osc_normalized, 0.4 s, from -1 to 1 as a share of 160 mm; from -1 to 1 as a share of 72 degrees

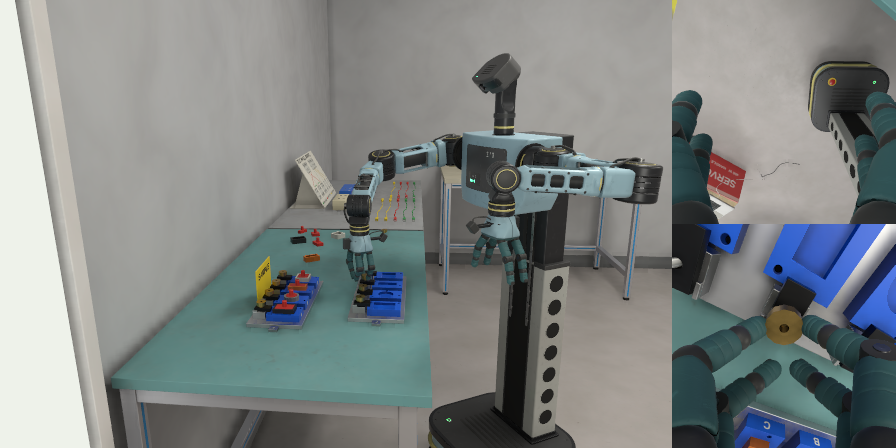R 533 -43 62, 0 0 -100, 1 100 0, 21, tips 18 -18 131, 19 19 131, -19 12 129, -19 -10 129. L 373 400 198, 0 0 -100, 0 -100 0, 112, tips 19 66 131, 19 -66 131, -19 -66 131, -19 66 131. Base. Camera 1151 1347 621, -35 -90 -25, -93 37 -3

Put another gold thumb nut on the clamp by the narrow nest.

[-0.067, -0.077, -0.001, 0.005, 0.004, -0.700, 0.90, -0.001, 0.017, -0.002, 0.000, -0.020, -0.004, 0.000, -0.022, -0.006, 0.000, 0.022, -0.009, 0.000, 0.000, 0.000, 0.000, 0.000, 0.000, -1.00, 0.000, 0.000, 0.000, 0.000, 0.000, 0.000, 0.000, 0.000, 0.000, 0.000, 0.000, 0.000, 0.000, 0.000, 0.000]
